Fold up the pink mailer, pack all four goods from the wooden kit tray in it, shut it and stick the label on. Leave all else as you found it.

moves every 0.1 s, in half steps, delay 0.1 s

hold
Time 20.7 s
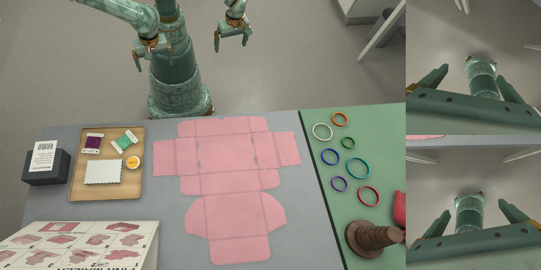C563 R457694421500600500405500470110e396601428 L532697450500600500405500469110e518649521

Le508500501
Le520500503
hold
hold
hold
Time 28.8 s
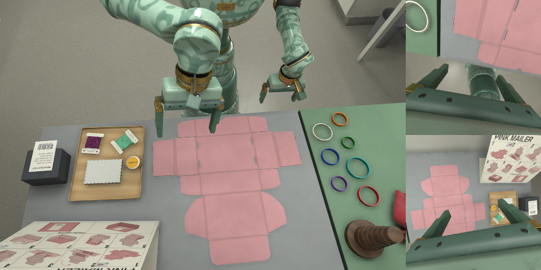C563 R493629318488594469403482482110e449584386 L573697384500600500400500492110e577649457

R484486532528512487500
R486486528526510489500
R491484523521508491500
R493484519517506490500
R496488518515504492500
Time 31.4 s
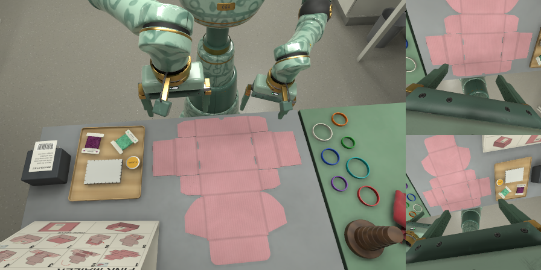C563 R489624327500600500401500490110e447579386 L548664350488599493402490519110e591624414

L525414459507494491500e535394430
L539412461507488491500e534390442
L549414466507482491500e532394454
L552416468505480491500e529398465
L554422475505478493500e525410475
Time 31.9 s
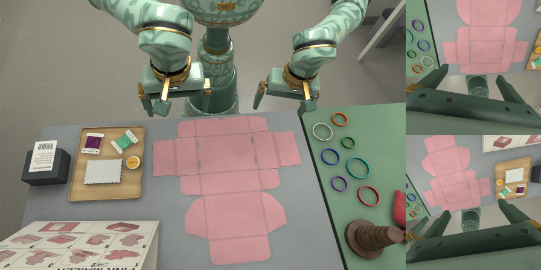C563 R489624327500600500401500490110e447579386 L556642340496600498400497509110e599597400

L549426478505478495500e520420484
L542438483502480496500e517434490
L534450488500484498500e515446494
L523466493500490500500
L512480498500494500500
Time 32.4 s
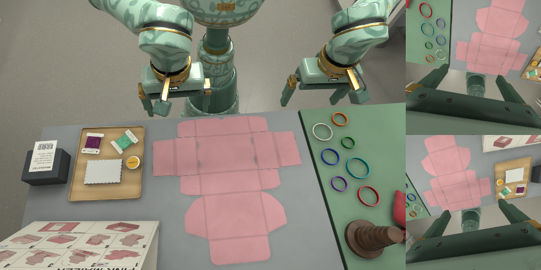C563 R489624327500600500401500490110e447579386 L567625335500600500400500492110e604581397

L504494501
hold
hold
hold
hold
R500504502 L500504502
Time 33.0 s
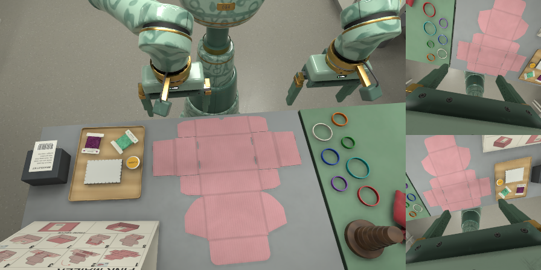C563 R489624327500600500401500490110e447579386 L568624335500600500401500490110e604581397

R500512500e500514500 L500512502e500508498
R500522500e500524498 L500522500e502516498
R500530500e498532498 L500530500e502526498
R500534500e496534498 L502534500e502532498
R500540502e496540498 L500542502e502538498
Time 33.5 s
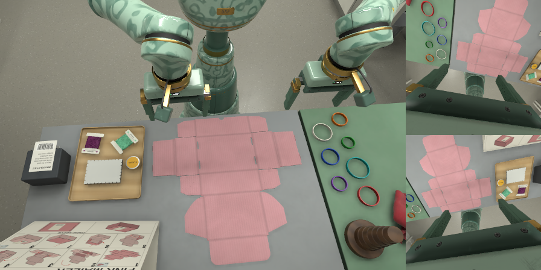C563 R489631327500600500401500490110e447585386 L568630335500600500400500490110e605586397

R500548502e496544498 L500548502e502542498
R500548502e496544498 L500548502e502542498
R500540500e496538498 L500540500e502536498
R500536500e496534498 L500536500e502534496
R500538502e496536498 L500536502e502536496
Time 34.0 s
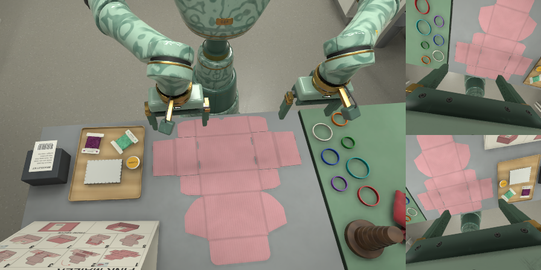C563 R489642327500600500401500490110e446596385 L568642335500600500400500490110e605596397

R500534502e496536498 L500534502e502534496
R500532502e496534498 L500532502e504532497
R500530500e497532496 L502532502502500500500e502532496
R500532500e497534496 L502534502e502534496
R500536500e497536496 L500536500e504534497
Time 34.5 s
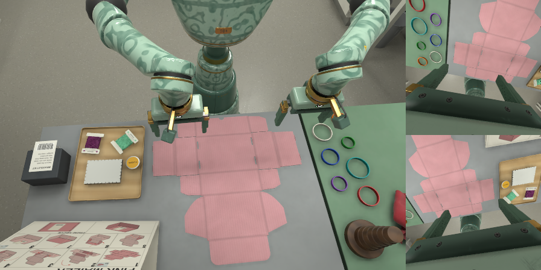C563 R489651327500600500401500490110e445605384 L568651335500600501400500490110e606605396

R500538502e495538495 L500536500e504536497
R500540502e495538495 L500538502e506538497
R500538502e495538495 L500538502e506538497
R500536502e495538495 L500536502e505536495
R500536500e495536495 L500536500e505536495
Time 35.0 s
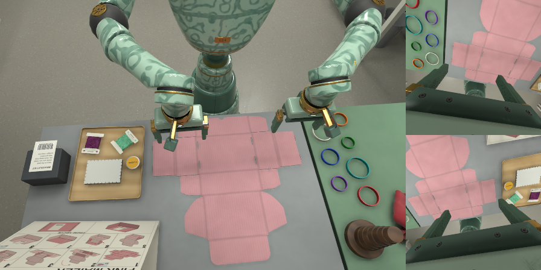C563 R489661327500600500401500490110e444613384 L568661335500600501400500490110e607613395

R500534500e495536493 L500536500e507536495
R500540500e495540493 L500540500e507540495
R500542502e495540493 L500542502e507540495
R500538502e495536493 L500538502e507536495
R500532502e495534493 L500532502e507532495
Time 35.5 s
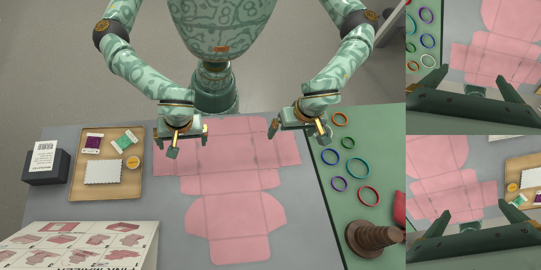C563 R489672327500600500400500490110e442625382 L568672335500600501400500490110e609624394

R500534502e495534493 L500534502e507534495
R500534500e495534493 L500534500e507532495
R500536500e495534493 L500536500e507534493
R500532500e493534491 L500534502e509534493
R500536502e493538491 L500538502e509538493
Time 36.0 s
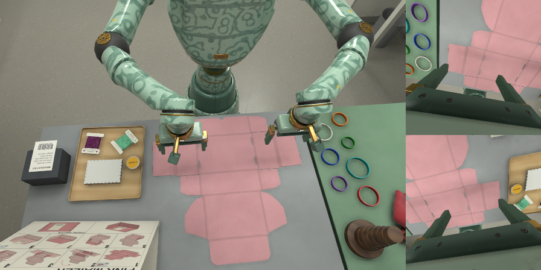C563 R489680327500600500401500490110e440632381 L568680335500600501400500490110e611631393

R500538502e493538491 L500536500e509536493
R500540502e493536491 L500538500e509536493
R500540502e493536491 L500540502e509538493
R500536502e493536491 L502538502e509536493
R500534500e493534491 L502534502e509532493
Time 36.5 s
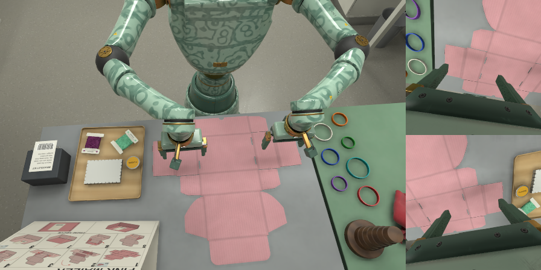C563 R489691327500600500400500490110e437643378 L568691335500600500400500490110e614643391

R500534500e493532491 L500534502e509532491
R500536502e491532491 L500536502e509534491
R500536502e491534491 L500536502e509534491
R500536502e491532489 L500536502e509532491
R502536502e491532489 L500536502e509532489
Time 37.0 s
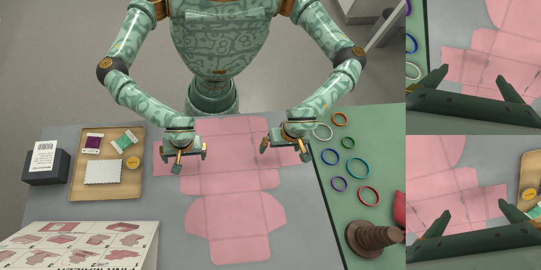C563 R489700327500600500401500490110e435650376 L568700335500600500400500490110e616650389

R500534502e489532489 L500534500e509532489
R500528500e489528489 L500528502e509528489
R500520502e493520491 L500520502e509518493
R500510502e495508495 L502510502e506506497
Re498498498
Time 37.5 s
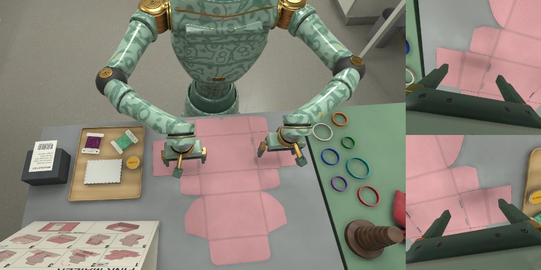C563 R489707327500600500401500490110e433658374 L568707335500600500400500490110e619657387

R500500502
hold
hold
R502514484500500498489 L500512484500500502489
R504526466501500496473 L500524466500500502473
R506536450501502496500 L500536450499500504500
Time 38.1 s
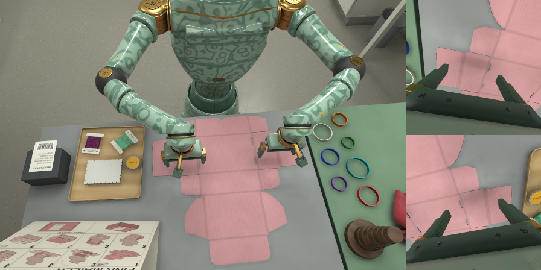C563 R489709325501600500401501490086e435659373 L568709333499600500400499490092e617659386

R505538444499502496492 L501540446497500506492
R506534452499500496500 L502534452
R505524464 L503524464498500504500
R502514482498500498500 L500512482
R501504494 L501504494
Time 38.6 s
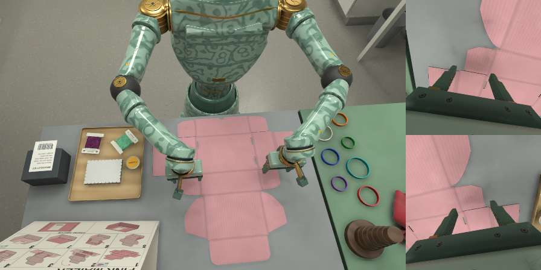C563 R490717314504600501401504490075e443664371 L569717322496600500401496490075e610664383

hold
hold
hold
R497524506 L497514496
R495546511 L491530493
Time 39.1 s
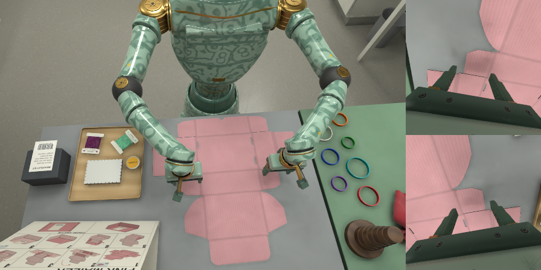C563 R490717313505600500401505491075e443665371 L569717321495600499401495490075e609665383

R497552510 L489538495
R501540504 L492536499
R504530502 L496528501
R506520503 L496522501
R510510501 L490510501
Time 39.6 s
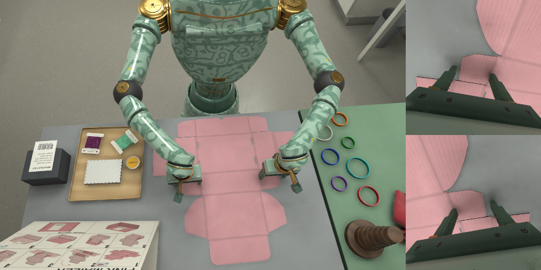C563 R490728315505600501401505491075e443670372 L567726320495600500401495490075e607669382

R516508502 L486504500
R522508503 L482504500
R526508503 L482502498
R520508503 L486502498
R514508502
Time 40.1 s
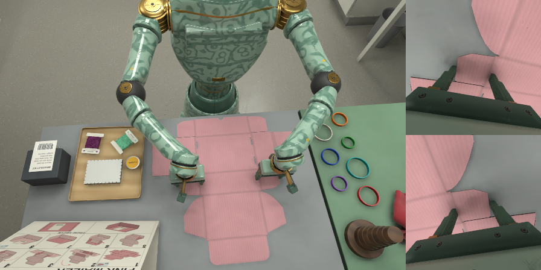C563 R493728315503600500400503491076e446670371 L564727319496600499401496490076e604669381

hold
hold
R512500502 L492498501
R512494502 L494496501
R512490502 L494490501
R512486504500500500500 L492486501500500498500
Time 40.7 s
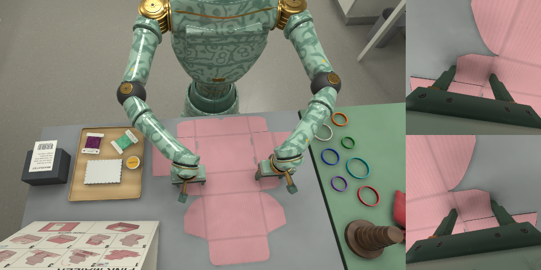C563 R493728314503600500400503491077e446670371 L565726319497600499401497490077e605669381

R512480504499500504500 L490480501501500494500
R512478504499500508500 L488478500501502490500
R516474504498498512500 L484476500502502488500
R520474505498498516500 L482474500500500484500
R524474503498500516500 L478472501500500484500
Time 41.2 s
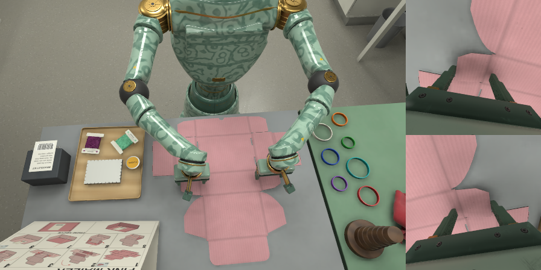C563 R494722315491600499401491491077e450665370 L563721319509600501401509490077e598664379

R524478503498500512500 L478478501502502488500
R514490502501498492500 L488490500499502508500
R500504502504498470500 L502504502498500530500
R488514500503500458500 L512512502497500540500
R484514500504500456500 L516514504497500542500
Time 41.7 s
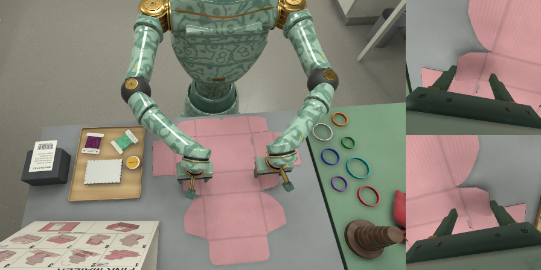C563 R495721315501600500400501491076e447666370 L563719319499600500401499490076e603665380

R478510499503500458500 L520510505496500544500
R472506498503500460500 L526506503497500542500
R472502498503500460500 L528504504497500540500
R478502499503500460500 L520502505497500540500
R490498501501500460500 L508498503497500540500
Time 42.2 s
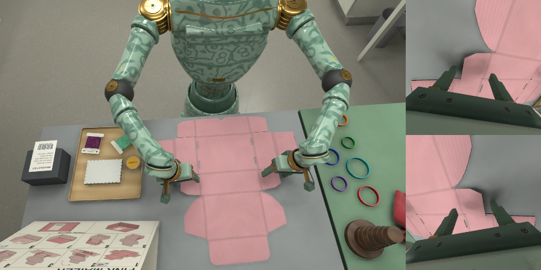C563 R489723314537593504407537491075e433674375 L569721320463593496407463491075e618673388

R504494501501500462500 L496494499497500538500
R516496502501500476500 L482496500499500524500
R526498503 L474498499
R528492504 L474492499
R522484503500500500490 L482484500500498500490
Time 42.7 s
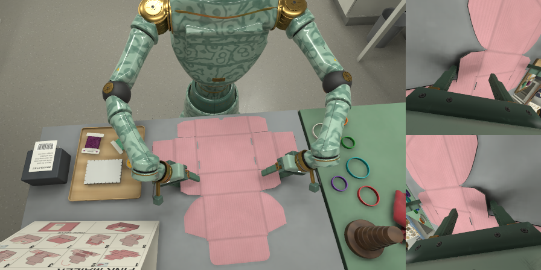C563 R493722315553585505416553492075e431677377 L565720319448585495415447492075e619677390

R518476504 L482476500
R520470505500500500485 L478470499500500500491
R530468504500500502500 L470468498500500498500
R542470503499500504500 L460472499501500496500
R556480505499500504500 L446480497
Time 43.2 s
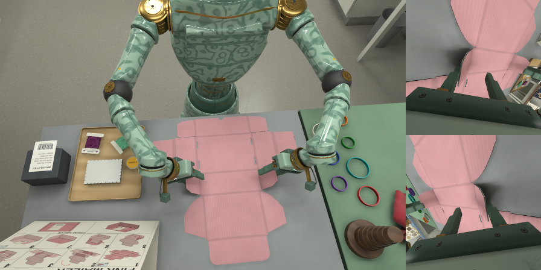C563 R500715315551586505415552492056e434674375 L558713319449586495415448491056e616673387

R564494506499500504500 L436494496501502496500
R566512506 L434510496
R556524505 L442524497
R542538505 L460540499
R526544503500500500500 L474544501
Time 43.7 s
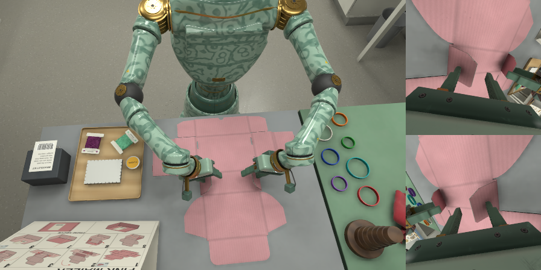C563 R513717317550587504414550492056e442674373 L544716317450587496414450492056e607673383

R512534502 L488532500
R500510500 L498510502
R488482500499500506500 L512482502499498492500
R478462499498500514500 L522462503500498484500
R472460500499500526500 L532460502501500474500
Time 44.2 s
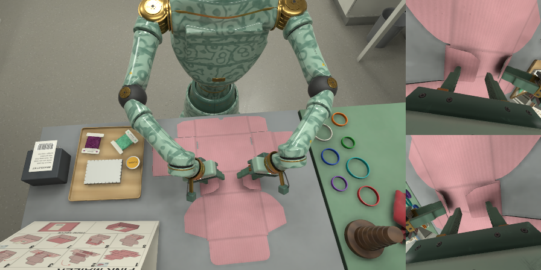C563 R514719317546589504412546491056e444674372 L544717317455589495411455491056e605674383

R468472500497500536500 L536472503502502466500
R468486498497500540500 L534486502503502460500
R472494498497500542494 L530494502503500458494
R476500501497500542500 L522500503503500458500
R482502500497500538500 L518502502503500460500
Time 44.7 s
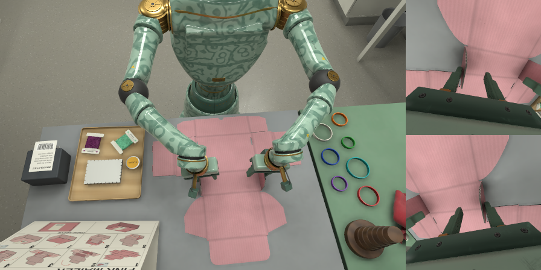C563 R506715316513599501401513491050e450665370 L552714318487599498401487490050e599664379

R488502500499500524500 L512502502501500474500
hold
R500500502500500502500
hold
hold
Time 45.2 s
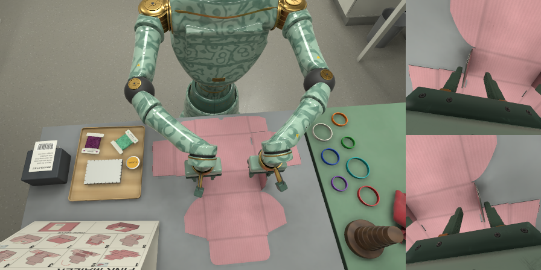C563 R504716316502600500400502491050e454663369 L553714318499600499400499490050e595662378

hold
R493502491504500501487 L499492504502500500500
R486506482510500503475 L501484506504500501500
R483510478512500504500 L501476504504500501500
R485508478512498504475 L503472506504500499500
R490504487 L503466508506500499500
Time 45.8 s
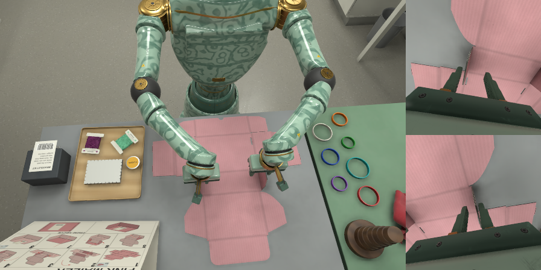C563 R502717312500600507400501491010e463663369 L553711319498600502401498490050e595659378

L502462512506500499500
L502464516506500499500
L501466522506500499500
L502472529508500501500
R498500502498500502500 L502478533508500501500
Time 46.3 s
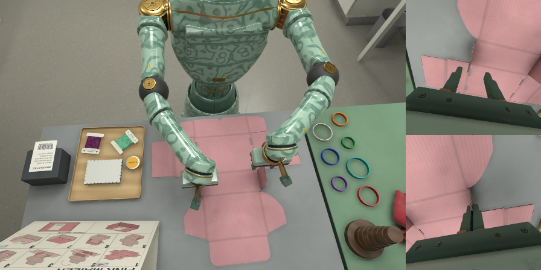C563 R501717311500600508401500490002e465662369 L554702323499600507401500490050e597654378

R497494506486502500500 L502484533506500499500
R496488512472502498500 L502488531506500499500
R498484518464500497500e396496511 L500490528
R499484520462498495500e410494513 L501490526504500501500
R499486520462498495500 L501492520504500501500
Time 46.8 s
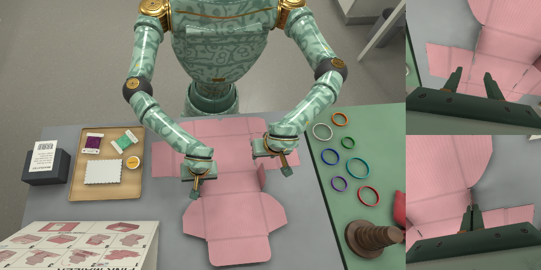C563 R500715313500599488400499491002e445662370 L554699331499599511400500490050e602652380

R497488520462500497500 L500494516504500501500
R497490520462500497500
R499492522462500497500
R499494522462498497500
R499496522462498497500
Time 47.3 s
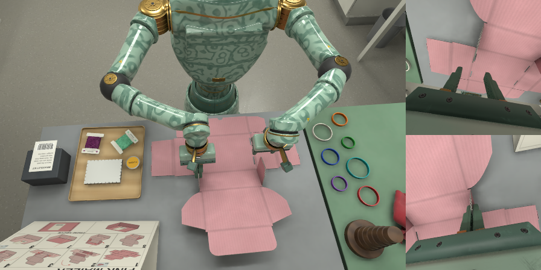C563 R500713318504590456400500491002e431664374 L554698333499599513400500490050e602651380

R497496522462500497500
R497496522462500497500
R497500522462500499500
R497502522462500499500
R497504520462500499500
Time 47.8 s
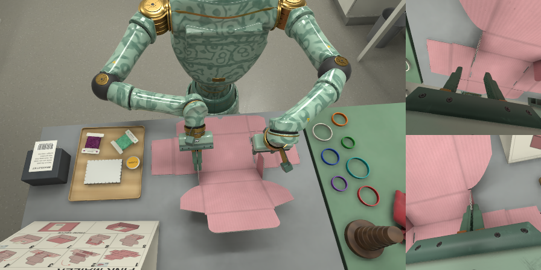C563 R500712324507570429400500491002e424670378 L554698333498599514400500490050e602651380

R497506522462500499500 L500504502
R497508522462500499500 L499530506
R497510520466500498500 L499556510500500500495
R498510512480500499500 L498570512
L498572512500500500490
